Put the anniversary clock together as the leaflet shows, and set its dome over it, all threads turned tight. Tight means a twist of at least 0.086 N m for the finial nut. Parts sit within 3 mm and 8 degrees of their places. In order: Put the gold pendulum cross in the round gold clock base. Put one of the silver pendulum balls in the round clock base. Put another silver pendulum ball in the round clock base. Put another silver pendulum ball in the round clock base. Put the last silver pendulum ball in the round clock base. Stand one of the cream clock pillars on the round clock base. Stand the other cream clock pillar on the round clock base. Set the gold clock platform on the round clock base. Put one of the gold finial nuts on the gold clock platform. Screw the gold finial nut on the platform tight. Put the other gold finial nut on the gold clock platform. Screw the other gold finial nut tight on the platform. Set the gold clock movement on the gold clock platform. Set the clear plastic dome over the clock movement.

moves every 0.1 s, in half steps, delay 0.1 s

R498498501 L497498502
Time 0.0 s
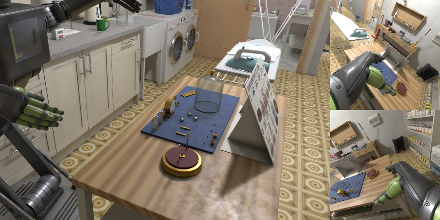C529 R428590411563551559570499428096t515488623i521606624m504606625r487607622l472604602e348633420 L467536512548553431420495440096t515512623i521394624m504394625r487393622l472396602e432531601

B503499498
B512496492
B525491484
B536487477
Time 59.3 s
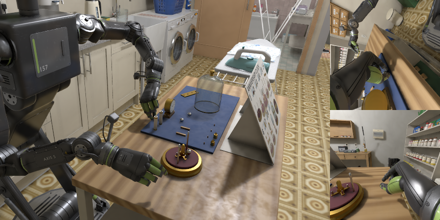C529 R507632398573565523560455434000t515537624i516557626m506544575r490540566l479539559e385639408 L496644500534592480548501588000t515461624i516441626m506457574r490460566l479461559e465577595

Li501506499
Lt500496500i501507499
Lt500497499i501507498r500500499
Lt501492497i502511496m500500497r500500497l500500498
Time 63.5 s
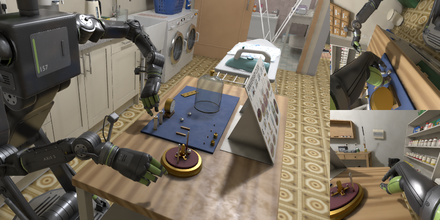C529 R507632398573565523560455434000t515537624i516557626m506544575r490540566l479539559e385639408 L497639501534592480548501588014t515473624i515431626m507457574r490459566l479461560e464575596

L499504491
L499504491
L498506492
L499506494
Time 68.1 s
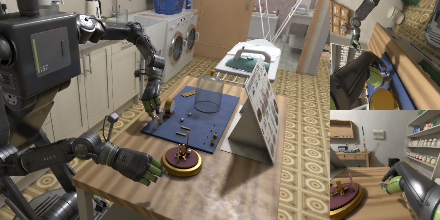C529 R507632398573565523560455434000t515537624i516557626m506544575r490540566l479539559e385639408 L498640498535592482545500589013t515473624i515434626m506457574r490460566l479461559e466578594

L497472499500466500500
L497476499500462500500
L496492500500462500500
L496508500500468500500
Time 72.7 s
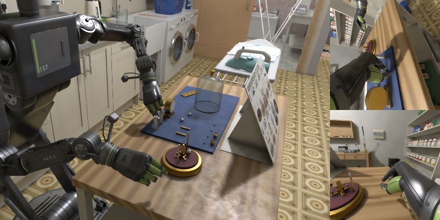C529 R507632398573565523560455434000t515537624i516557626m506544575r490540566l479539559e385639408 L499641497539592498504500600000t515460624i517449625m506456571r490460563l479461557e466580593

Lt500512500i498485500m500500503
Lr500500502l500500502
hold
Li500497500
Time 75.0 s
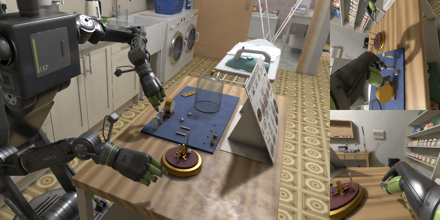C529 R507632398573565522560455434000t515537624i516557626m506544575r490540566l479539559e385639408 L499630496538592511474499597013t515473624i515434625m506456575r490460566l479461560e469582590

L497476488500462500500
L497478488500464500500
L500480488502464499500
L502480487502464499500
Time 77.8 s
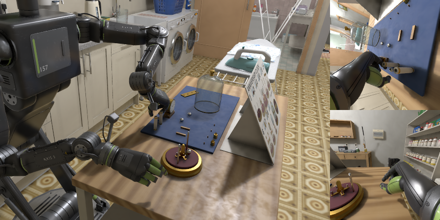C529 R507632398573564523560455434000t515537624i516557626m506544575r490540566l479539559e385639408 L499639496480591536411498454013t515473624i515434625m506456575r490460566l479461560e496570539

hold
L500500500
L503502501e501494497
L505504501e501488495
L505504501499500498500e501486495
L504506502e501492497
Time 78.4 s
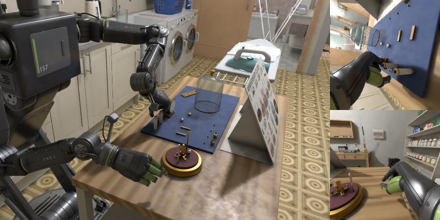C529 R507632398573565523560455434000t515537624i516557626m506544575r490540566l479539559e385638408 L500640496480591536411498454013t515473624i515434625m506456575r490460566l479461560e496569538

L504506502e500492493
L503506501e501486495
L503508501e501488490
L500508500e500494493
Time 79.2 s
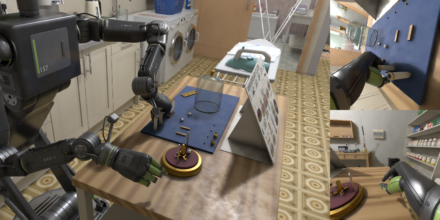C529 R507632398573565523560455434000t515537624i516557626m506544575r490540566l479539559e385639408 L502644496480591536411498454013t515473624i515434625m506456575r490460566l479461560e496565535

L498510501e500500493
L498498501e500502500
hold
L498498501
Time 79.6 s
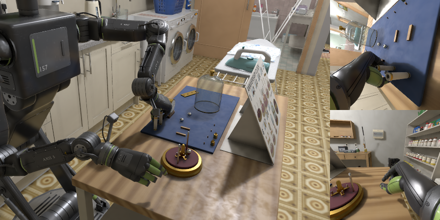C529 R506632398573564523560455434000t515537624i516557626m506544575r490540566l479539559e385639408 L502645496480591536411499454012t515473624i515434625m506456575r490460566l479461560e496564534

R498496501
hold
hold
L495498503t500496500i500504500
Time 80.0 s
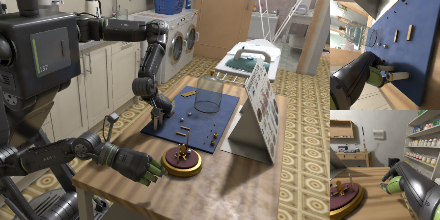C529 R507631398573564523560455434000t515537624i516557626m506544575r490540566l479539559e385639408 L502645496480591536411499454013t515473624i515434625m506456575r490460566l479461560e496564534

L494498506
Lt500496500i500505500
Lt500496500i500505500
Li500505500
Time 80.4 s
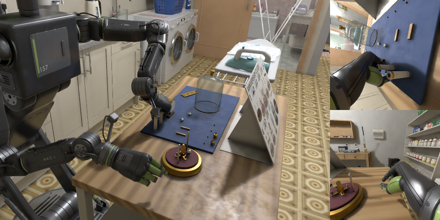C529 R507631398573564523560455434000t515537624i516557626m506544575r490540566l479539559e385639408 L502645497480591536411499454007t515469624i515437626m506456574r490460566l479461560e496564535

Lt500496500i501506500
Lt501498499i501504498
Lt501494498i501508497m500500498r500500498l500500498
L498500501t501490496i502512495m500500497r500500497l501500497
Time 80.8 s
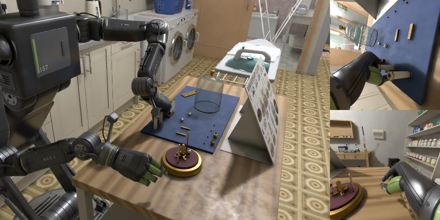C529 R507632398573564523560455434000t515537624i516557626m506544575r490540566l479539559e385639408 L502644497480591536411499454005t515468625i515439626m506456574r490460566l479461560e496564535

Lt501490497i501509497
Lt501494499i501505499m500500497r500500497l501499497
Lt501496499i501503499m500500497r500500497
Lm500500497l500500498
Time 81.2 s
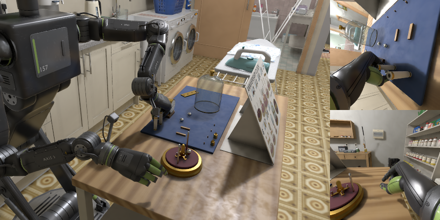C529 R507632398573564523560455434000t515537624i516557626m506544575r490540566l479539559e385639408 L502645497480591536411499454004t515468624i516441625m506456572r491460563l479461557e496564535

L499500503m500500497r499499498l500499498
Li500504499m500500497
Lt501494499l500499499
Lt501493498i500505499r500499499
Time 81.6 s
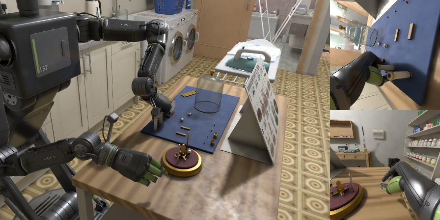C529 R507632398573564523560455434000t515537624i516557626m506544575r490540566l479539559e385639408 L502645497480591536411499454005t515468624i516441625m506456568r490459560l479460554e496564535

Lt501492498i501506498m500500498r500499498l500500499
L497490502500502500500t501490497i501508497m500500497l500499498
L497472502500506500500t501489497i501509497r500499498
L497456499499514498500t501493498i501506498m500499498r500499498
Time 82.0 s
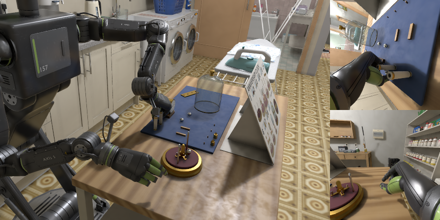C529 R507632398573564523560455434000t515537624i516557626m506544575r490540566l479539559e385639408 L502644497480591536411499455004t515468624i516441625m506456565r490458558l478459553e496563535

L497448495499526498500t501496499i501503499m500499500r500499499
L498448489500534500500m500500501r500500501l500501501
L500452484500538500500m500501502
L501458478500538500500t500496499i500505499m500501502
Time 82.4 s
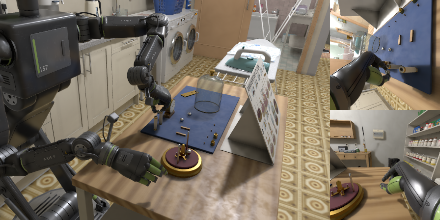C529 R507631398573564523560455434000t515537624i516557626m506544575r490540566l479539559e385639408 L502634496487592538404499471005t515467624i516440625m506455564r490458557l478459552e496557539

L504464475500538500500e495466499
L506468471500538500500e496470500
L506472471500538500500e496480505
L506476471500538500500e496486505
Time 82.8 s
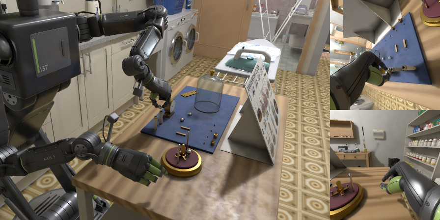C529 R507631398573564523560455434000t515537624i516557626m506544575r490540566l479539559e385638408 L503626491499592540400499500004t515467624i516440625m506456566r490458558l478459553e495550540

L506480471499538498500e496484509
L506482471499538498500
L506484471500538500500
L506486471500538500500
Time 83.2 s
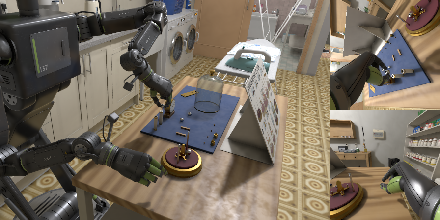C529 R507632398573565523560455434000t515537624i516557626m506544575r490540566l479539559e385638408 L506622484511592538404499529004t515467624i516440625m506456566r490458558l478459553e494547541

L508488470499538498500
L509488472499538498500
L507490473500538500500e496492516
L506490471498538501500e495492515
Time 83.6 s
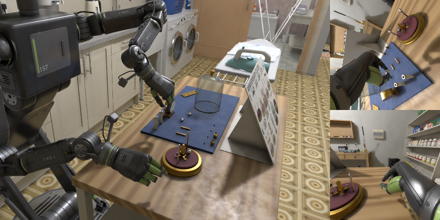C529 R507632398573564523560455434000t515537624i516557626m506544575r490540566l479539559e385638408 L508620477522592534417499555004t515467624i516440625m506456566r490458558l478459553e493545544

L506492471498538501500e496496516
L507494473500538500500e498500515
L509494472499538498500e497500511
L509496472499538498500
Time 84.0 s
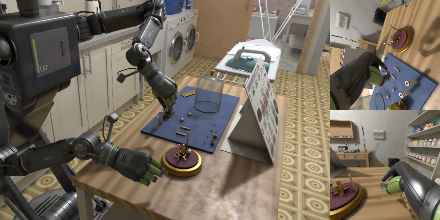C529 R507631398573564523560455434000t515537624i516557626m506544575r490540566l479539559e385638408 L510619470530592526436499577004t515467624i516440625m506456566r490458558l478459553e492544547

L506496471500538500500
L508496470500538500500
L508496470498538501500t500494499r500500501l501500501
L508498470498540501500t500493498i501507498r499500500l501500500
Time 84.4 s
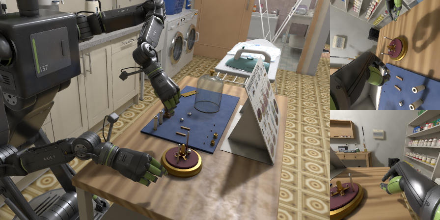C529 R507632398573565523560455434000t515537624i516557626m506544575r490540566l479539559e385638408 L513618463536592516461500592004t515467624i516440625m506456566r490458558l478459553e492544549

L509498472499538498500t500492498i501508498m500499499r500500499
L508500470499538498500t501491497i501509497m500499498r500499498l500499498e499486487
L507502468500538500500i502510497r500499498e500484477
L508502467500538500500m500500498r500499498e503492477
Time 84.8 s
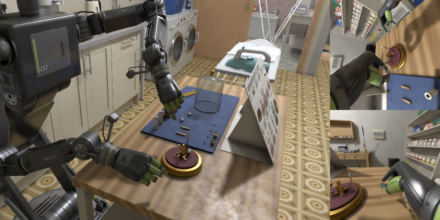C529 R507632398573565523560455434000t515537624i516557626m506544575r490540566l479539559e385639408 L515618456539592504489500599004t515467624i516440626m507455565r490458558l479459553e492543548

L508502467500538500500t502490497e507510480
L508504467500540500500i501510496m500500499e508520479
L510506466499540498500
L508510463499540498500t501490497i501510497
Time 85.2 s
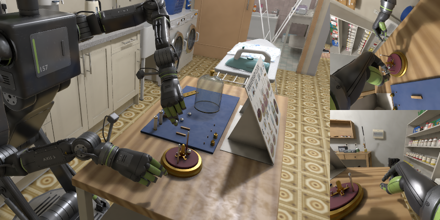C529 R507632398573565523560455434000t515537624i516557626m506544575r490540566l479539559e385639408 L517620448538592493518500598004t515467624i516441625m507455563r490457556l478458551e493544543

L507514461500540500500
L508520463500540500500
L507528465499538498500
L504534475499532498500
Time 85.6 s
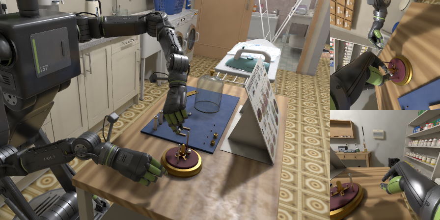C529 R507632398573565523560455434000t515537624i516557626m506544575r490540566l479539559e385639408 L520623439535592481546501589004t515467624i516440625m507455563r490457556l478458551e496557538

L499534487499520498500
L498524497499510498500
L497510502t501493498i501507498
Lt501496499i501504499m500500501
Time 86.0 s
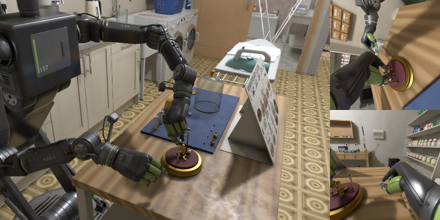C529 R507632398573564523560455434000t515537624i516557626m506544575r490540566l479539559e385639408 L520630435532592475560501580004t515467624i516440625m507455563r490457556l478458551e496567533

L498498501t500496499m500500502r500501501l500501501
Lm500500503r500501502l501501502
L498500501
L499502503499500498500
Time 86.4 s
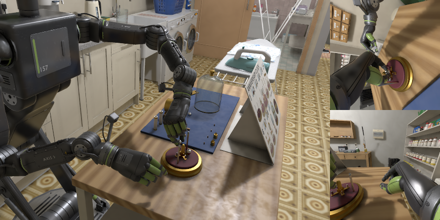C529 R507632398573564523560455434000t515537624i516557626m506544575r490540566l479539559e385639408 L520630435532591475560501580005t515467624i516440626m507455565r490458557l478459552e496568533

L501504502
L500506500498500497500
L500506500498500497500
L499506503498500497500
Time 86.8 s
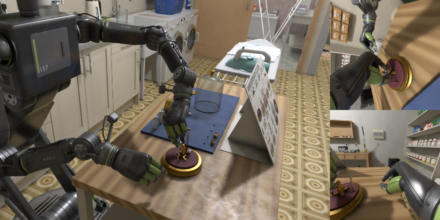C529 R507632398573564523560455434000t515537624i516557626m506544575r490540566l479539559e385639408 L521632435533591474560501580005t515467624i516440626m507455566r490458558l479459553e496569534

L499504503498500497500e499500503
L500506500498500497500e498500501
L500506500498500497500e498504501
L498508501e498508501
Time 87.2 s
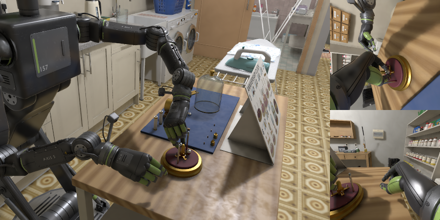C529 R507631398573565523560455434000t515537624i516557626m506544575r490540566l479539559e385638408 L521633435535589473560501580005t515467624i516440626m507455566r490458558l479459553e496569534

L498508501e501508495
L498508501
L498506501
L498504501
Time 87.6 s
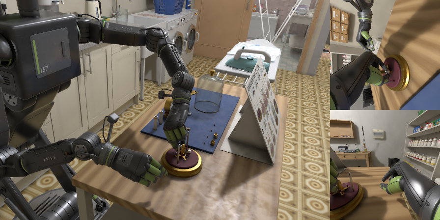C529 R507632398573565523560455434000t515537624i516557626m506544575r490540566l479539559e385639408 L521636436536589473560501580005t515467624i516440626m507455566r490458558l479459553e496571534

L497508499
hold
L498498501t502496499m500501501r500500501l500500501
hold
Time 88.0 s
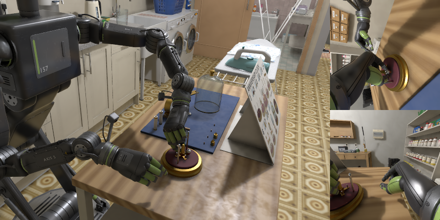C529 R507631398573564523560455434000t515537624i516557626m506544575r490540566l479539559e385639408 L521637435536589472560501580005t515467624i516440626m507455566r490458558l479459553e496571534

hold
Lt500498499i500502499
L498496501t499500500i500499500m500499499r500500499l500500499
Lt499502500i500498500
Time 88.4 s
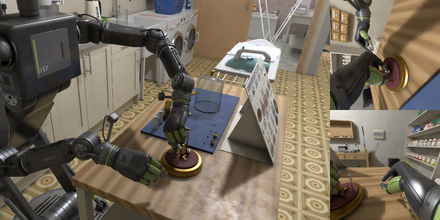C529 R507632398573564523560455434000t515537624i516557626m506544575r490540566l479539559e385639408 L521637435536589472560501580004t516468624i516440626m507456567r490458559l478459554e496571534

hold
hold
L498474501t500503500i500496500m500500502r500500502l500500501
L497450502i499495500r500502503l500500503
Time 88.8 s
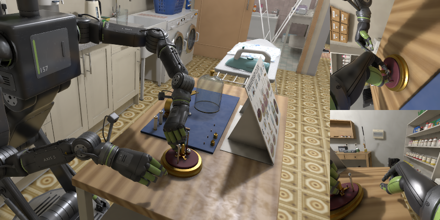C529 R507632398573564523560455434000t515537624i516557626m506544575r490540566l479539559e385639408 L521637435536589472560501580008t515469624i516438626m507455566r490458559l478459553e496571534

L497430506498492501500i499496500m500502505r500502504e503454512
L499426514497484502500r500502503l500500503
L504434526498474504500t500501500m499501505r500501503
L504454537497466506500m500500502r500500502l500500502
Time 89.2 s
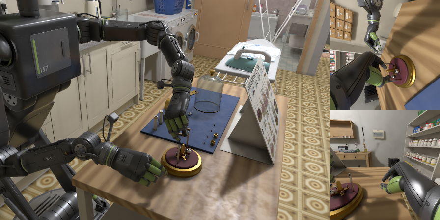C529 R507631398573564523560455434000t515537624i516557626m506544575r490540566l479539559e385639408 L522624437537589473555502584011t515472624i515434626m507457570r490460562l478460556e496562538

L506466541496462505500m500500502r500499503l501501503
L507476543496462505500m500499502e488442530
L506482541497462506500e485438523
L504488542497462506500e485452523
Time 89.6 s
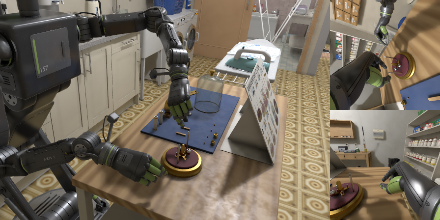C529 R507631398573565523560455434000t515537624i516557626m506544575r490540566l479539559e385639408 L523616446540590482531506595012t515472624i515433626m507457573r490460566l479460559e494550546

L506492541497462506500e489480528
L505492539497460506500
L505494539497460506500
L505496536496462505500
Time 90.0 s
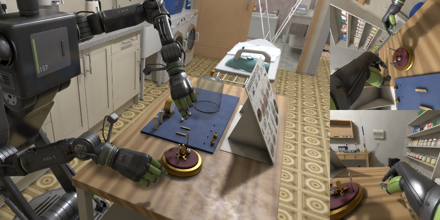C529 R507632398573565523560455434000t515537624i516557626m506544575r490540566l479539559e385639408 L525615455539592491502509600013t515472624i515433626m506456574r490460566l479461560e491544552

L507498535496462505500
L507498535496462505500
L504498535496462505500
L504498535496462505500
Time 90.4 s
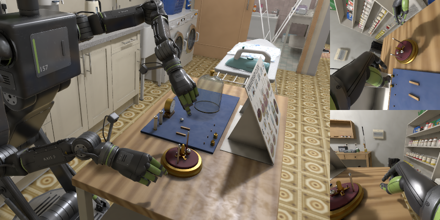C529 R507632398573564523560455434000t515537624i516557626m506544575r490540566l479539559e385638408 L527615463537593500473511596013t515472624i515433626m506456574r490460566l479461560e490547558

L505502536497460506500
L504502535497462506500
L506502534496462505500e498502508
L506502534496462505500e499502505
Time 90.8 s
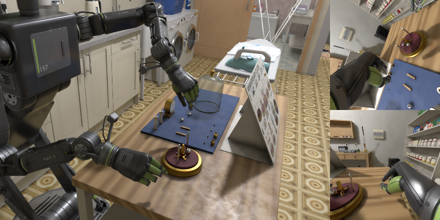C529 R507631398573565523560455434000t515537624i516557626m506544575r490540566l479539559e385638408 L528615471531595507446512584013t515472624i515433626m506456574r490460566l479461560e490550561

L506502534497462506500e499502503
L505504536497462506500e499502503
L505504536496462505500
L505506536496462505500
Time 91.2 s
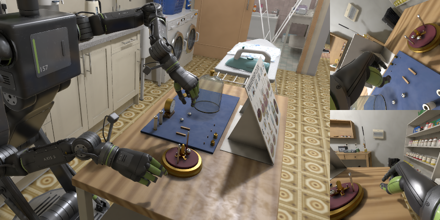C529 R507632398573565523560455434000t515537624i516557626m506544575r490540566l479539559e385639408 L530616479524596512424511564013t515472624i515433626m506456574r490460566l479461560e489550563

L506506534499464505500
L507506535499462505500
L507508535497462506500
L506508538496462505500
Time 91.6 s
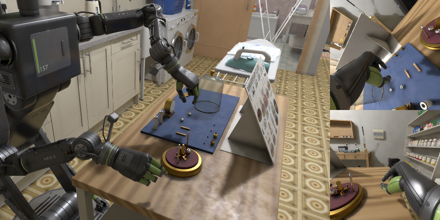C529 R507631398573565523560455434000t515537624i516557626m506544575r490540566l479539559e385638408 L531618487516597516409509540013t515472624i515433626m506456574r490460566l479461560e489552563

L506510538496464505500e500500500
L507512540497462506500
L507514540499462505500
L507520540499464505500
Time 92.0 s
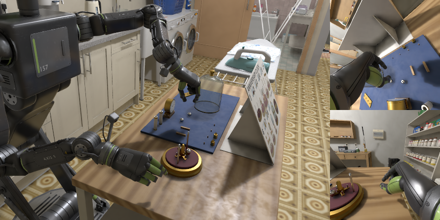C529 R507631398573564523560455434000t515537624i516557626m506544575r490540566l479539559e385638408 L533621496507598516401505512013t515472624i515433626m506456574r490460566l479461560e489553564

L508526542496462505500
L507532543496462505500
L506542538498466504500
L505552532498472504500e505520492
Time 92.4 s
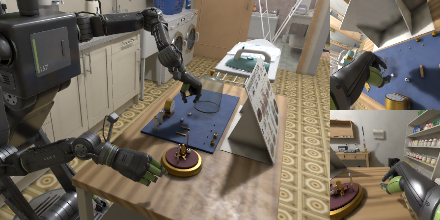C529 R507632398573565523560455434000t515537624i516557626m506544575r490540566l479539559e385638408 L535627505498599515401501483013t515472624i515433626m506456574r490460566l479461560e489556564

L502552520499484503500e505518492
L499544510e506518490
L498524501
L497506499
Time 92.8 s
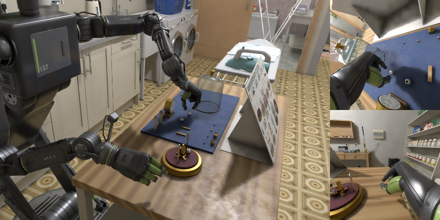C529 R507631398573565523560455434000t515537624i516557626m506544575r490540566l479539559e385638408 L536638510494599514405498470013t515472624i515433626m506456574r490460566l479461560e490560563

L497498499
hold
hold
L500500500
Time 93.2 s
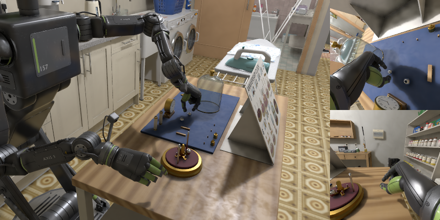C529 R507632398573565523560455434000t515537624i516557626m506544575r490540566l479539559e385638408 L536640510494599514405498470013t515472624i515433626m506456574r490460566l479461560e490561563

L501504502499500498500
L501508502
L500508500
L500508500
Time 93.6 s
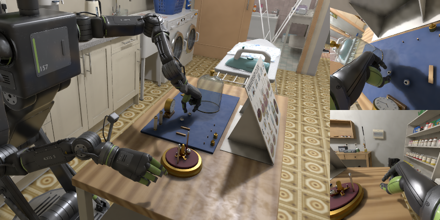C529 R507632398573565523560455434000t515537624i516557626m506544575r490540566l479539559e385638409 L536641511495599513405499470013t515472624i515433626m506456574r490460566l479461560e490562563

L500508500
L498508501
L498508501
L498508501499500498500
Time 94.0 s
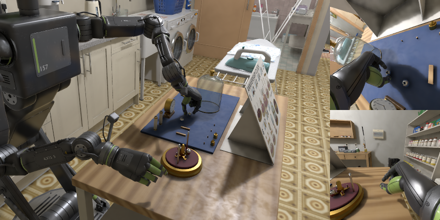C529 R507632398573565523560455434000t515537624i516557626m506544575r490540566l479539559e385638408 L537644511495599513405499470013t515472624i515433626m506456574r490460566l479461560e490563563

L497508499
L497508499
L497498499
hold
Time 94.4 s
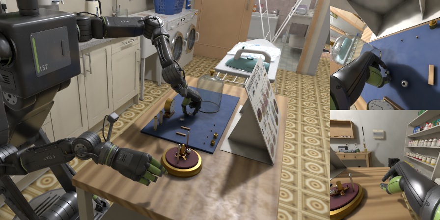C529 R506631398573564523560455434000t515537624i516557626m506544575r490540566l479539559e385638408 L537645511496599513405500470013t515473624i515434625m506456574r490460566l479461560e490564563

hold
hold
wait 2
Lt500496501i500505500
L497498499t500496500
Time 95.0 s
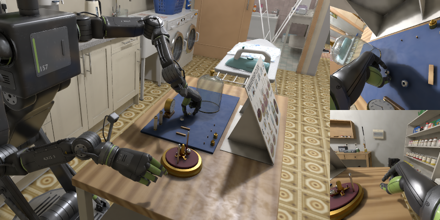C529 R507631398573565523560455434000t515537624i516557626m506544575r490540566l479539559e385638408 L537645511495599513405499470013t515473624i515433626m506456574r490460566l479461560e490564563

Lt500496500i501506500
Lt500495500i501507500
Li501508499
Lt500496500i501509499
